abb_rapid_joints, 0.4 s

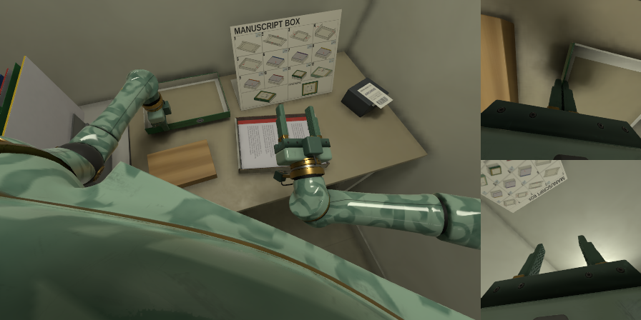R joints 61 21 -114 111 -32 -94 155, 422 37 1114, 85 49 22, -53 81 25, 66. L joints 15 33 -1 72 66 -105 -27, 399 475 843, 0 0 -100, 78 63 0, 1. Torso joints 461. Base. Camera 89 26 1478, 41 18 -89, 41 -91 0
T_ROB_R: MoveAbsJ [61.2,21.4,-113.8,111.3,-31.6,-93.9,154.5], vmax, fine, tool0;
T_ROB_R: g_MoveTo 65.8;
T_ROB_L: MoveAbsJ [14.7,33.5,-0.8,71.9,65.8,-104.6,-27.1], vmax, fine, tool0;
T_ROB_L: g_MoveTo 1.4;
Set_torso [460.9];
Set_base [0.0,0.0,0.0];

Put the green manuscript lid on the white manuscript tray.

T_ROB_L: MoveAbsJ [14.4,33.8,-0.4,73.3,66.8,-106.1,-26.0], vmax, fine, tool0;
T_ROB_L: g_MoveTo 0.3;
Set_base [0.0,0.2,0.0];
